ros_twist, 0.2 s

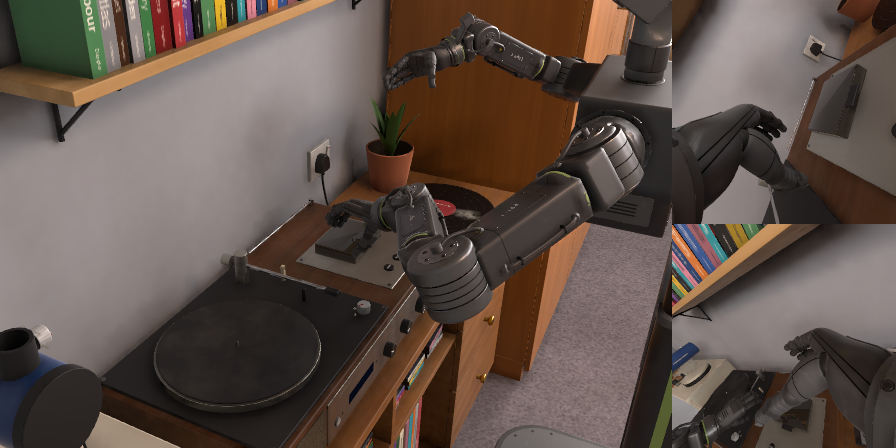R 505 -72 448, -5 91 -42, 100 5 -3, 81, tips 13 -10 103, 18 89 104, 3 90 105, -11 90 102, -24 88 86. L 517 181 207, 49 11 -87, -76 54 -36, 63, tips 13 -2 105, 18 -77 106, 3 -77 105, -10 -78 102, -24 -79 90. Camera -10 1252 905, 40 -77 -49, -89 -46 0

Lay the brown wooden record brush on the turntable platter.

right_twist: {linear: {x: 0.000, y: 0.000, z: 0.000}, angular: {x: 0.00, y: 0.00, z: 0.00}}
right_gripper: {position: 0.081}
right_thumb: {thumb_x: 0.000, thumb_y: 0.000, thumb_z: 0.000}
right_index: {index_x: 0.000, index_y: 0.000, index_z: 0.000}
right_middle: {middle_x: 0.000, middle_y: 0.000, middle_z: 0.000}
right_ring: {ring_x: 0.000, ring_y: 0.000, ring_z: 0.000}
right_little: {little_x: 0.000, little_y: 0.000, little_z: 0.000}
left_twist: {linear: {x: -0.084, y: -0.198, z: -0.028}, angular: {x: 0.36, y: 0.08, z: -0.59}}
left_gripper: {position: 0.066}
left_thumb: {thumb_x: 0.000, thumb_y: 0.000, thumb_z: 0.000}
left_index: {index_x: 0.000, index_y: 0.000, index_z: 0.000}
left_middle: {middle_x: 0.000, middle_y: 0.000, middle_z: 0.000}
left_ring: {ring_x: 0.000, ring_y: 0.000, ring_z: 0.000}
left_little: {little_x: 0.000, little_y: 0.000, little_z: 0.000}
